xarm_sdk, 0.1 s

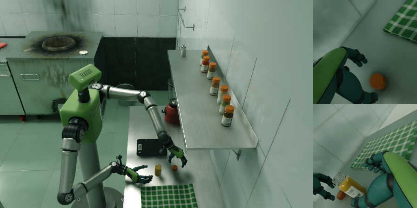R 492 -207 959, 87 48 -13, 49 -87 2, 76, tips 15 2 125, 21 92 126, 4 92 125, -12 93 122, -27 90 109. L 668 -102 948, 0 -1 -100, -98 17 0, 71, tips 15 -4 124, 24 -90 126, 6 -90 125, -10 -40 66, -22 -39 59. Camera 645 -1246 2262, -9 80 -59, 99 13 3
right.set_servo_cartesian([491.8, -207.4, 959.0, 170.0, -82.2, 39.1])
right.set_gripper_position(669)
right.move_thumb(15.0, 1.6, 124.8)
right.move_index(21.0, 92.0, 125.8)
right.move_middle(4.0, 92.1, 125.3)
right.move_ring(-12.5, 93.2, 121.7)
right.move_little(-26.8, 90.4, 108.7)
left.set_servo_cartesian([667.9, -101.6, 948.2, 179.9, -0.5, -100.0])
left.set_gripper_position(629)
left.move_thumb(15.0, -3.8, 124.3)
left.move_index(23.5, -89.9, 125.5)
left.move_middle(5.9, -89.8, 125.3)
left.move_ring(-10.1, -40.2, 66.2)
left.move_little(-21.7, -39.1, 59.5)

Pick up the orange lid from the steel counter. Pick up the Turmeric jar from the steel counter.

right.set_servo_cartesian([489.8, -207.4, 948.3, 173.8, -83.5, 34.7])
right.move_thumb(15.1, 1.3, 124.7)
right.move_index(21.0, 92.2, 125.8)
right.move_middle(4.0, 91.8, 125.3)
right.move_ring(-12.5, 93.1, 121.7)
right.move_little(-27.1, 93.7, 107.8)
left.set_servo_cartesian([673.5, -105.9, 939.9, 180.0, -0.5, -99.6])
left.set_gripper_position(631)
left.move_thumb(15.1, -3.6, 124.3)
left.move_index(24.0, -90.2, 125.4)
left.move_middle(5.9, -90.0, 125.3)
left.move_ring(-10.2, -40.3, 65.6)
left.move_little(-20.8, -39.5, 59.3)
